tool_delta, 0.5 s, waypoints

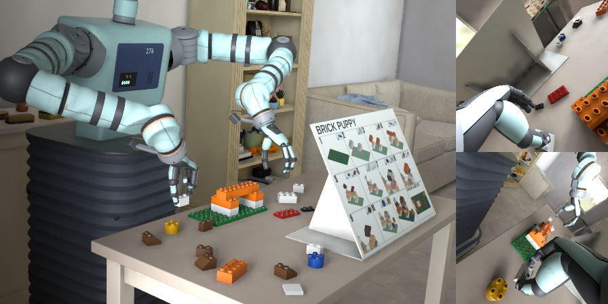R -82 389 1263, 1 100 -1, 62 0 79, 17, tips 13 16 105, 14 55 105, 5 38 53. L 143 366 1488, 0 100 0, -79 0 61, 46, tips 12 -10 104, 17 -68 105, 3 -68 105. Base. Camera 467, 1 22 98, 100 -5 0

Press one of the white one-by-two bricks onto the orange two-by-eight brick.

R500498501500500500485t502520495i502482494m500500501 L502500500500500500499t500500500i500500500m500500500 B498402654
